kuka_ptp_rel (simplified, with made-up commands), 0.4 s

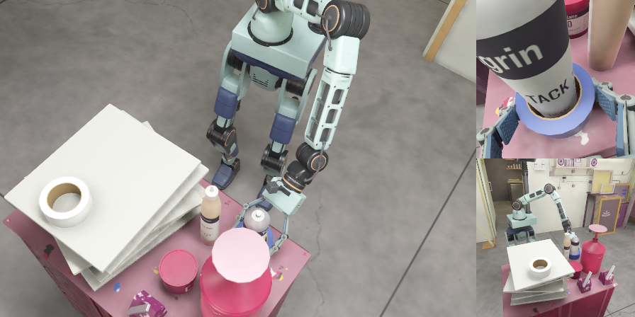R joints -54 59 -22 95 -90 23 145, 650 262 36, 74 -18 -64, -25 -97 -1, 105. Torso joints 436. Camera 1181 398 1259, -51 -20 -84, -46 88 7

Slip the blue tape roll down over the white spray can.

PTP_REL {A1 0.10, A2 1.53, A3 0.00, A4 -0.84, A5 -0.81, A6 -0.13, A7 1.41}
GRIP(95.7)
